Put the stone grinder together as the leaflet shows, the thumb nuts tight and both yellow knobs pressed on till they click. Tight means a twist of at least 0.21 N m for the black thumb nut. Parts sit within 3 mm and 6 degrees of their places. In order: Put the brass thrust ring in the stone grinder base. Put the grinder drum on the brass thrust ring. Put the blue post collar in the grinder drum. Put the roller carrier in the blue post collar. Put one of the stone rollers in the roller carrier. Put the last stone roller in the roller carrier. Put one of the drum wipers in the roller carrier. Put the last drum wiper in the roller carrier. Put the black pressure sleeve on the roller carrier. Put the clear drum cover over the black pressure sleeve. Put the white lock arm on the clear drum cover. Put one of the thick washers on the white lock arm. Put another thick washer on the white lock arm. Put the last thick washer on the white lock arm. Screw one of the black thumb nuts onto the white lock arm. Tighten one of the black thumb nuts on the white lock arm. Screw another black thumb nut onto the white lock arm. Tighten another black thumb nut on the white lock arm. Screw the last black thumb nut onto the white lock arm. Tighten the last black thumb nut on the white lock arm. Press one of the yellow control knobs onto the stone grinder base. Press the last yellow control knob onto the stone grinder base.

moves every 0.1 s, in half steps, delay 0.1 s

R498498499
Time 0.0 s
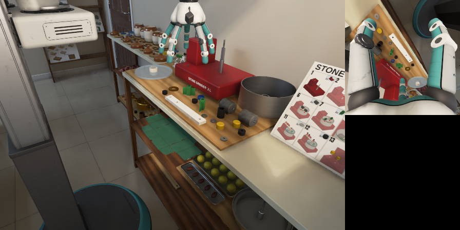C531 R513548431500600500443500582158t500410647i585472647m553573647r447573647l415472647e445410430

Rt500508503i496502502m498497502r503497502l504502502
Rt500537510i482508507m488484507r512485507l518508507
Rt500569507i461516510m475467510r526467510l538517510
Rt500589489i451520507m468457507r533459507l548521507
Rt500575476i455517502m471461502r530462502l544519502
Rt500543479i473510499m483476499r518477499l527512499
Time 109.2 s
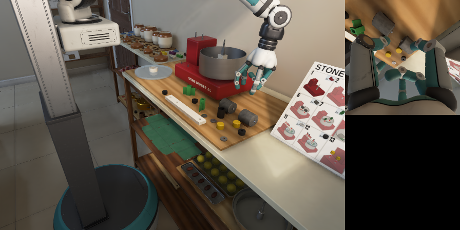C531 R578586443485599497528501404062t500445647i538488647m488483593r476533647l448483647e498475459

R499548488499540502500
R498540494498530501500
R498526499500520500500
R498512499500510500500
hold
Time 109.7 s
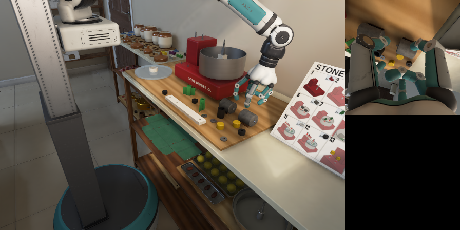C531 R578598440482598501496500400062t500445647i538488647m488483593r476533647l448483647e501487456

R496498501
hold
hold
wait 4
R497496503
hold
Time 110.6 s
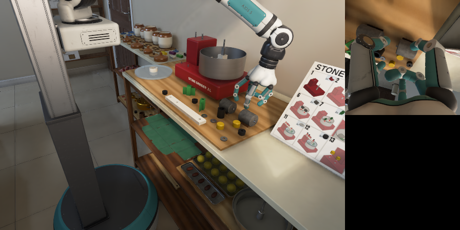C531 R578599440482598501495500400062t500445647i538488647m488483593r476533647l448483647e501488455

hold
R498498501
hold
R496500501
R496512499500502500500
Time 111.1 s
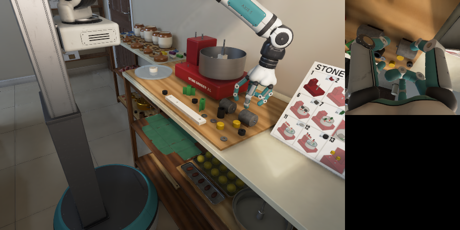C531 R578599440482598501495500400062t500445647i538488647m488483593r476533647l448483647e501488456

R493528498500504500500
R491542496
R491546496499502498500
R493542496
R495532497
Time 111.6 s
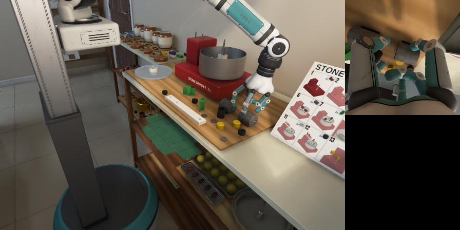C531 R577607439482598502493500400062t500445647i538488647m488483593r476533647l448483647e502493455

R496522499
R494514500
hold
R496500501
R498498501
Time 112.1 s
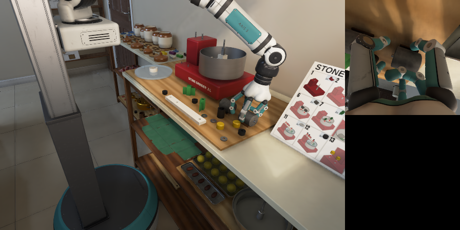C531 R576613439483598501492500400062t500445647i538488647m488483593r476533647l448483647e502497454

hold
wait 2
Ri492502501r505494501
hold
Ri491503500r505493501
Ri491503499r505492499
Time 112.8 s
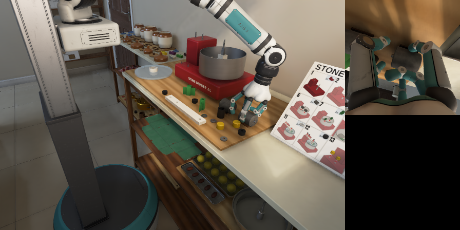C531 R576614439483598501493500400058t500445647i533489648m488483593r480528648l448483647e502497454

Ri489504498r506491498
Ri489504497r507490497
Ri487506496r508490496
Ri486507494r510489495
Ri486508494r512489494
Ri486509494r513490494
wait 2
R497478503
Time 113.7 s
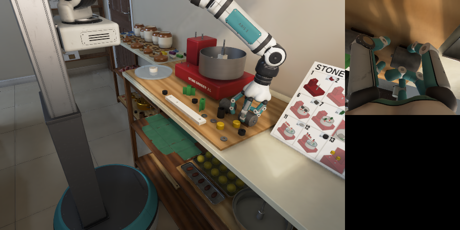C531 R576614439483598501493500400056t500445647i531490648m488483593r480526648l448483647e502497454

R496456509
R496432524501500498500
R495420541
R493414558501500498500
R493414571501500498500
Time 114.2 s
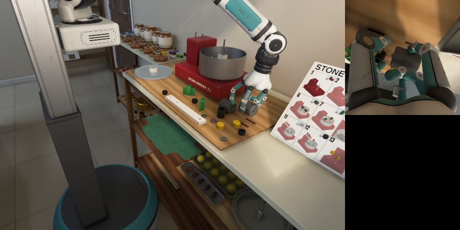C531 R576602444484599502493501400056t500445647i531490649m488483593r481526648l448483647e501485457

R491416579503500497500
R490420582503500497500
R490422584503500497500
R491424588503500497500
R491426588503500497500
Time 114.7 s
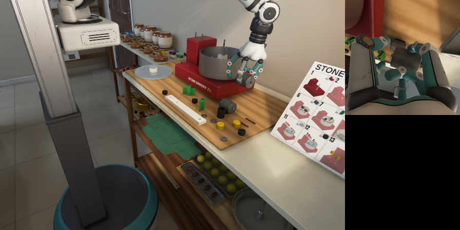C531 R574581464487599504493503400056t500445647i531490649m488483593r481526648l448483647e495465467

R490428588503500497500
R490432588503500495500
R491440586
R492452581503500497500
R492462575503500497500
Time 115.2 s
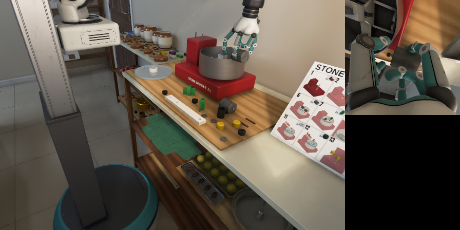C531 R572563488491599506493505400056t500445647i531490649m488483593r481526648l448483647e488453477

R492474567503500497500
R494486560
R494502552501500498500
R494516545501500498500
R494532537501500498500
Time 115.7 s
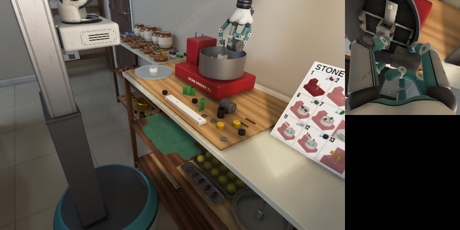C531 R571559506493599508493507401056t500445647i531490649m488483593r481526648l448483647e485451484

R496544530
R495554520502500499500
R497554511
R497544505
R498528501
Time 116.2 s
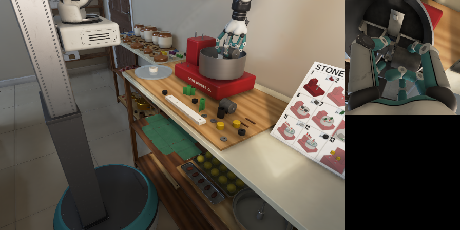C531 R570572514494599509493509401056t500445647i531490649m488483593r481526648l448483647e488457488

R498512499
hold
hold
R498496499499500498500
hold
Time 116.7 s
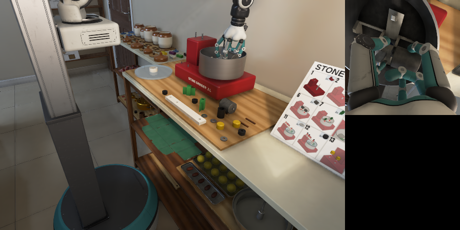C531 R570576514494599509493509401056t500445647i531490649m488483593r481526648l448483647e490459489

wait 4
R499496498
hold
hold
hold
R497506497500498500500
R497518497
R499524496500498500500
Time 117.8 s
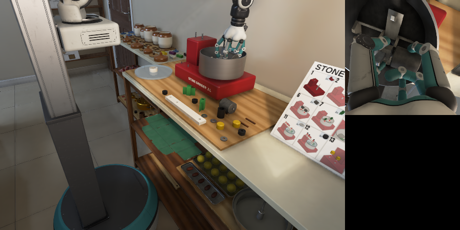C531 R570577514495599509494509401056t500445647i531490649m488483593r481526648l448483647e490459489

R499524498
R499522498
R498518501
R498514501
R498510499
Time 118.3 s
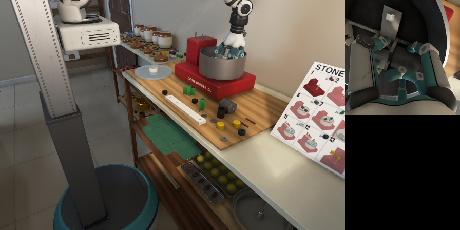C531 R570584513494599509495509401056t500445647i531490649m488483593r481526648l448483647e492463489

R498506499
hold
R498496499
hold
hold
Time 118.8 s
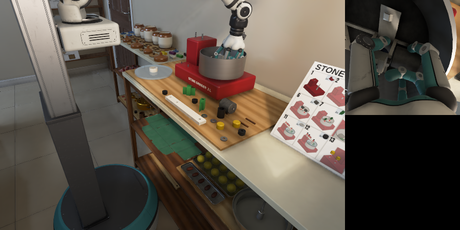C531 R570587514494599509495509401056t500445647i531490649m488483593r481526648l448483647e493464489

hold
Ri510497500r494508500
Ri509497500
Ri508497499r495507499
R498500499i505498500r497504500
Ri501500499r500500499
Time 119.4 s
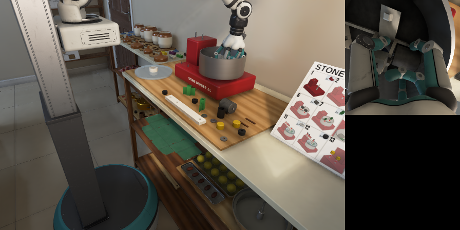C531 R570586513494599509495509401062t500445647i538487648m488483593r476533648l448483647e493464489

Ri499501499
hold
hold
hold
R498476499
R498450499
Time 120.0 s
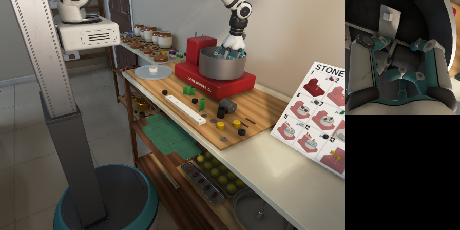C531 R570586513494599509495508400062t500445647i539488647m488483593r476533647l448483647e493464489

R498420501
R498402499
R499396496500496500500
R498402494501492502500
R497418488501482502500
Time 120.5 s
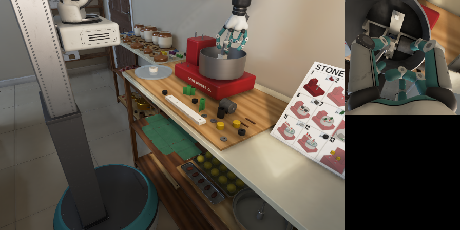C531 R570563513495599509497509400062t500445647i539488647m488483593r476533647l448483647e486453488

R497436482500472500500
R495456476500464500500
R494472473500454500500
R494490464498442501500
R494504458498434501500
